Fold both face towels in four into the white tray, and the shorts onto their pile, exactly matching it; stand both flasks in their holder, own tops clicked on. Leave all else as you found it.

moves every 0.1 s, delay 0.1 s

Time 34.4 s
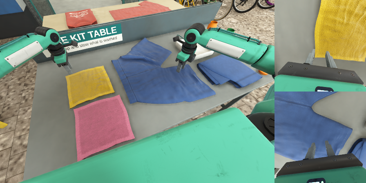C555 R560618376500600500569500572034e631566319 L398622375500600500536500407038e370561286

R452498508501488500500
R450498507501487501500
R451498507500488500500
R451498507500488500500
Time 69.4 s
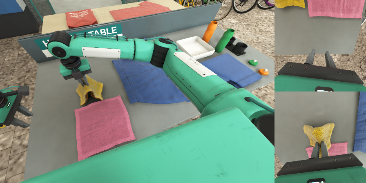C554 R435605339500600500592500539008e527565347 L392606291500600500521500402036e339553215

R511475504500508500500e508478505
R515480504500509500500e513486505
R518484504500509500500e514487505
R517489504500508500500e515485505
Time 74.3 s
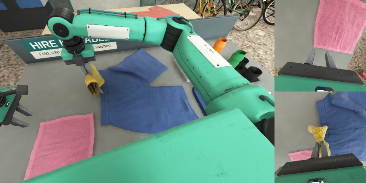C555 R444592342500600501597500522008e535552351 L392605291500600500521500402036e339553215

hold
R501499499
hold
hold
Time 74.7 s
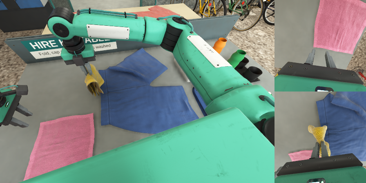C555 R444592342500600501597500522008e535552351 L392605291500600500521500402036e339553215

hold
hold
hold
hold
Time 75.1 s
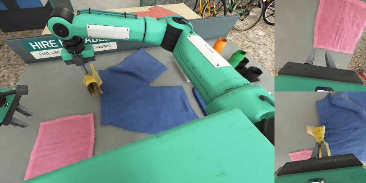C555 R444592342500600501597500522008e535552351 L392605291500600500521500402036e339553215

hold
hold
hold
hold
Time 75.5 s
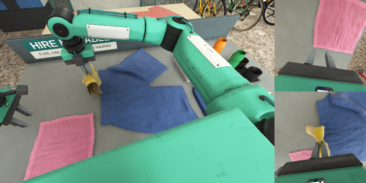C555 R444592342500600501597500522008e535552351 L392605291500600500521500402036e339553215

hold
hold
hold
hold
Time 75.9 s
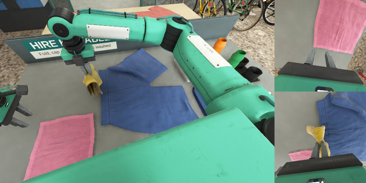C555 R444592342500600501597500522008e535552351 L392605291500600500521500402036e339553215

hold
hold
hold
hold
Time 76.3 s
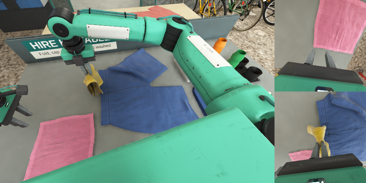C555 R444592342500600501597500522008e535552351 L392605291500600500521500402036e339553215

hold
hold
hold
hold
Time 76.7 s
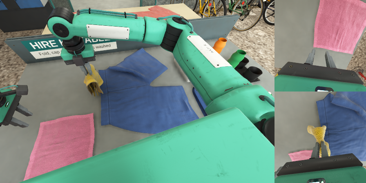C555 R444592342500600501597500522008e535552351 L392605291500600500521500402036e339553215

hold
hold
R510498498500502500500
R520498497500505500500
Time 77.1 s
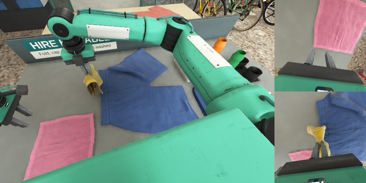C555 R444592342500600501598500522008e536552351 L392605291500600500521500402036e339553215

R531498495500507500500
R538498494500509500500
R540498494500511500500
R541498495499511500500
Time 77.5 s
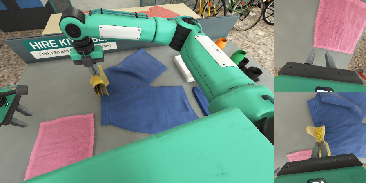C555 R457592340500600501599500511008e550554353 L392605291500600500521500402036e339553215

R540498495499511500500
R540498495500511500500e539491501
R540498496500511500500e539481498
R540498496499511500500e540488497
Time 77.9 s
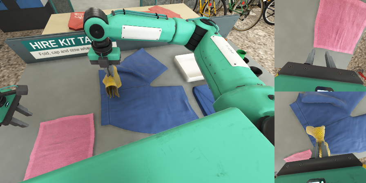C555 R474591338500600501600500495008e567550353 L392605291500600500521500402036e339553215

R540498497499511500500e538498495 Le499499502
R540499498500511500500e537500493
R540499498500511500500
R539497498500511500500
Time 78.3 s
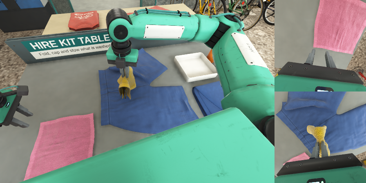C555 R490591337500600501598501479008e584550350 L392605291500600500521500402036e339552215

R540499498499511499500
R540499499499511500500
R539499500500511500500
R539499501500511500500
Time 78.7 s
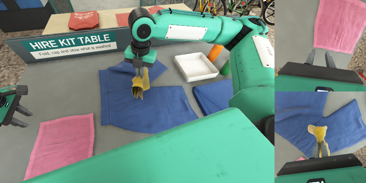C555 R507591337499600500593501464008e601551344 L392605291500600500521500402036e339552215

R539499502500511500500
R539500502500512500500
R539500502500512499500
R539499503500512499500
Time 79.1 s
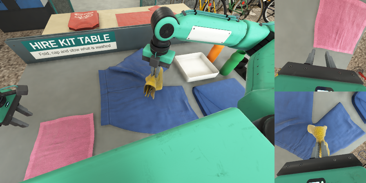C554 R523591338499600500586501449008e617552334 L392605291500600500521500402036e339552215

R539499503500512500500
R539500502500513500500
R540500502500513500500
R540499503500513500500
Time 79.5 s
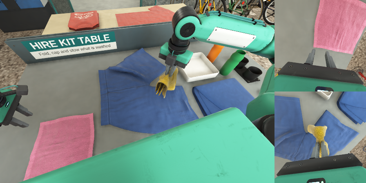C554 R540591339500600500576500435008e632552320 L392605291500600500521500402036e339552215

R539499503500512500500
R538500503500512500500
R538500504500513499500
R539500504500513499500
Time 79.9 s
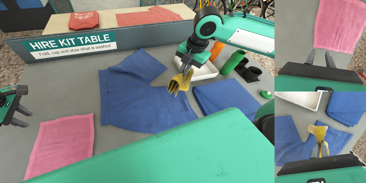C554 R556592341499600500563501423008e643552305 L392605291500600500521500402036e338552215

R539500504500512500500
R538500504500512500500
R538500504500512500500
R538501505500511500500
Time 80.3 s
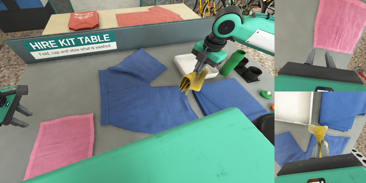C554 R573592343499600500549500413008e650551290 L392605291500600500521500402036e338552215

R538501507500511499500
R538502508500510499500
R537502510500510500500
R536503511501509500500
